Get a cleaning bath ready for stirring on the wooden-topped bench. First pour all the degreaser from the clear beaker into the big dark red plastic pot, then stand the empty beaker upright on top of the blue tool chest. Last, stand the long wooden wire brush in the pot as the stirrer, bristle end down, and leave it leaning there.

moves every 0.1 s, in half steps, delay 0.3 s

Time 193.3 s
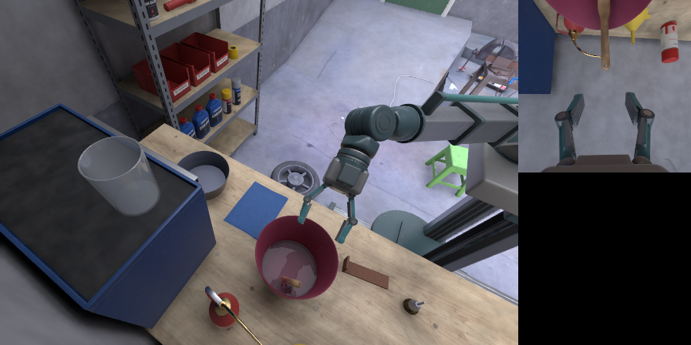C552 R535608300459552425589505455067e581583350

hold
hold
hold
hold
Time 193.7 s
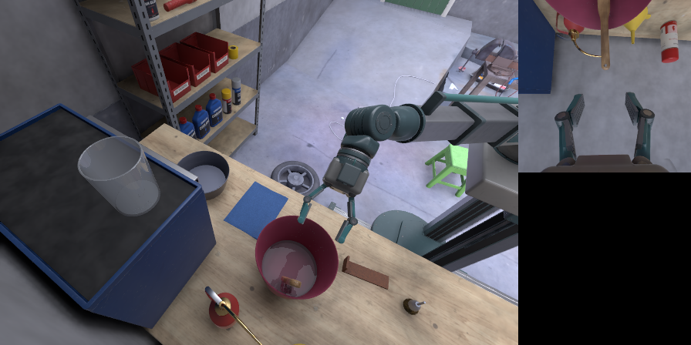C552 R535607300459552425589505455067e581583350

hold
hold
hold
hold
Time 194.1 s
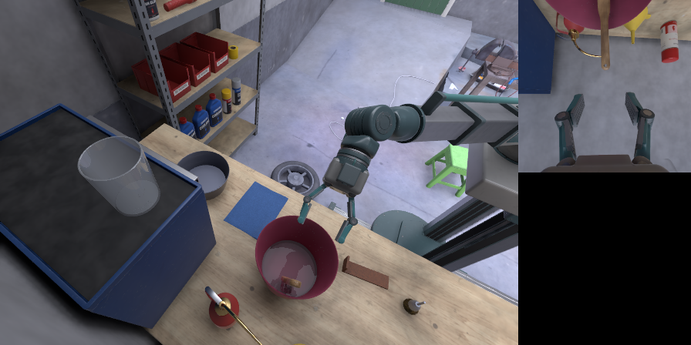C552 R535608299459552425589505455067e581583350

hold
hold
hold
hold
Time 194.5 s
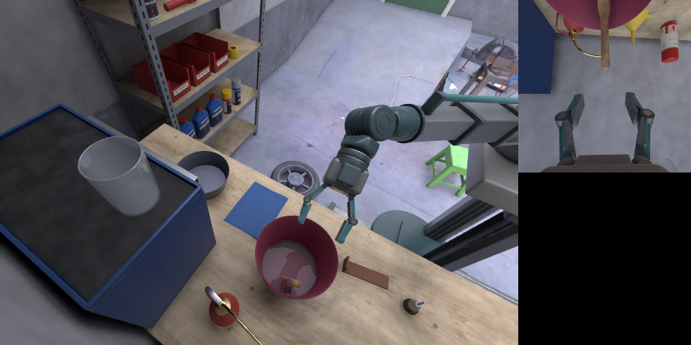C552 R535608299459552425589505455067e581583350

hold
hold
hold
hold
